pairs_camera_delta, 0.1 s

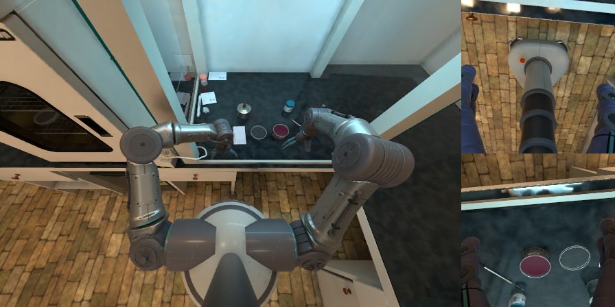R 264 -27 617, 0 46 89, -100 0 0, 83, tips 0 -50 96, 8 49 97, -8 49 97. L -27 11 635, 0 46 89, 100 0 0, 83, tips 0 50 96, 8 -49 97, -8 -49 97. Camera 770, 0 -46 -89

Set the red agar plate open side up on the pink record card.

R: position x=+0 y=+0 z=+0 rotation rx=+0.0 ry=+0.0 rz=-0.1 | L: position x=-1 y=+10 z=+20
